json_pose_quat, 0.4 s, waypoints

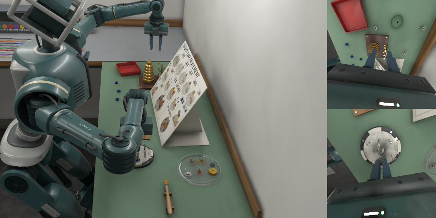R 330 -131 62, 0 1 -100, 100 2 0, 8. L 419 498 173, 0 -1 -100, 99 -12 1, 30. Base. Camera 329 -1206 935, 7 83 -55, 100 -5 5
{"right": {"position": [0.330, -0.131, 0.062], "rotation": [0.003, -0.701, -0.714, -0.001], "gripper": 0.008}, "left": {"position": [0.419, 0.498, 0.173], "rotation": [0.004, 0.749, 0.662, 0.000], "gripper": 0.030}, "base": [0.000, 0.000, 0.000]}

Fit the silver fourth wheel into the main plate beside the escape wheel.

{"right": {"position": [0.330, -0.131, 0.053], "gripper": 0.000}}
